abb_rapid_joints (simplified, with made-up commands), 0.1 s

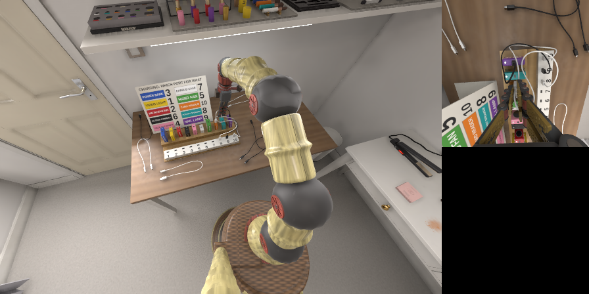R joints -14 20 34 63 6 64 -93, 675 195 165, -3 9 -100, -97 -26 1, 7. Torso joints 131. Base. Camera 46 194 826, 51 0 -86, 1 -100 0
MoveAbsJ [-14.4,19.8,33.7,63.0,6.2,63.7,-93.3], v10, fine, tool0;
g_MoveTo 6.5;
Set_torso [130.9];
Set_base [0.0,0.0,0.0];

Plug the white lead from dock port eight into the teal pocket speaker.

MoveAbsJ [-14.4,19.6,34.3,62.5,6.2,63.9,-93.2], v30, fine, tool0;
g_MoveTo 0.0;
